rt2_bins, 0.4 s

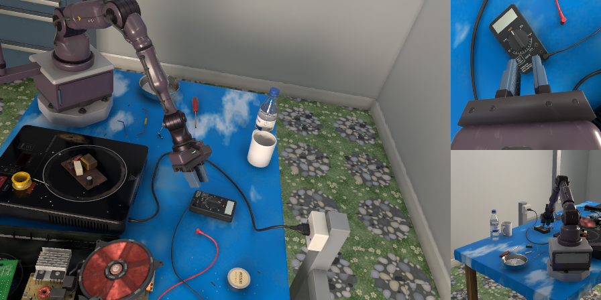R 567 67 801, 62 7 -78, 13 -99 1, 22. Camera 1134 -547 1644, -48 59 -65, 67 73 17

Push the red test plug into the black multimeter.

0 188 81 123 128 125 159 212
